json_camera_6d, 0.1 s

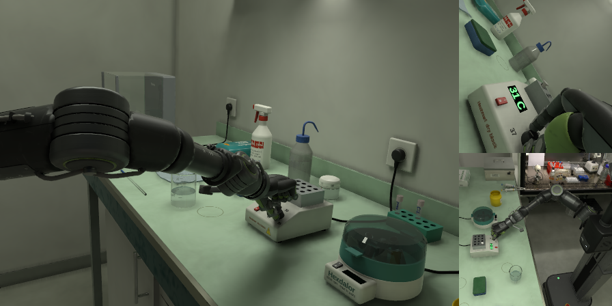R 108 129 875, 33 83 46, 48 -56 68, 6, tips 13 34 113, 20 63 112, 7 50 62, -12 47 56, -26 44 52. Camera 414, 5 -97 -26
{"arm": {"position": [0.108, 0.129, 0.875], "rotation": [-0.817, 0.002, 0.576, 0.476, -0.562, 0.677], "gripper": 0.006, "thumb": [0.013, 0.034, 0.113], "index": [0.020, 0.063, 0.112], "middle": [0.007, 0.050, 0.062], "ring": [-0.012, 0.047, 0.056], "little": [-0.026, 0.044, 0.052]}}

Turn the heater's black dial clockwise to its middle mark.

{"arm": {"position": [0.109, 0.129, 0.875], "rotation": [-0.763, -0.047, 0.645, 0.552, -0.567, 0.612], "gripper": 0.000, "thumb": [0.019, 0.050, 0.108], "index": [0.020, 0.055, 0.110], "middle": [0.007, 0.050, 0.061], "ring": [-0.012, 0.047, 0.055], "little": [-0.026, 0.045, 0.051]}}
